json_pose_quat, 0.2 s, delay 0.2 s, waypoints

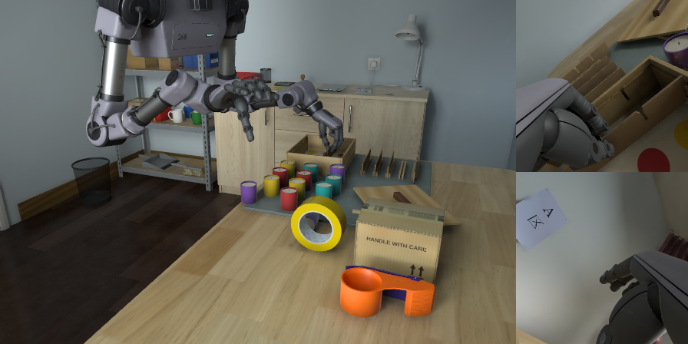R 475 -245 296, 80 -29 -53, 53 -7 84, 96, tips 15 -12 123, 26 105 124, 5 106 125, -16 106 122, -40 102 103. L 392 314 65, 7 0 -100, -99 -13 -7, 0, tips 15 -42 124, 21 -55 125, 5 -54 125, -12 -43 56, -28 -40 50. Base. Camera 979 -981 496, -54 77 -35, 82 57 -2
{"right": {"position": [0.475, -0.245, 0.296], "rotation": [0.412, 0.687, 0.541, 0.256], "gripper": 0.096, "thumb": [0.015, -0.012, 0.123], "index": [0.026, 0.105, 0.124], "middle": [0.005, 0.106, 0.125], "ring": [-0.016, 0.106, 0.122], "little": [-0.040, 0.102, 0.103]}, "left": {"position": [0.392, 0.314, 0.065], "rotation": [0.020, -0.750, 0.660, -0.026], "gripper": 0.000, "thumb": [0.015, -0.042, 0.124], "index": [0.021, -0.055, 0.125], "middle": [0.005, -0.054, 0.125], "ring": [-0.012, -0.043, 0.056], "little": [-0.028, -0.040, 0.050]}, "base": [0.000, 0.000, 0.000]}

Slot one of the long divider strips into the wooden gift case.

{"right": {"position": [0.475, -0.245, 0.295], "rotation": [0.410, 0.691, 0.539, 0.252]}, "left": {"position": [0.392, 0.314, 0.055], "rotation": [0.019, -0.750, 0.660, -0.030], "thumb": [0.018, -0.067, 0.113], "index": [0.020, -0.040, 0.119], "middle": [0.005, -0.042, 0.118], "ring": [-0.012, -0.042, 0.056], "little": [-0.027, -0.040, 0.051]}, "base": [0.000, -0.001, 0.000]}
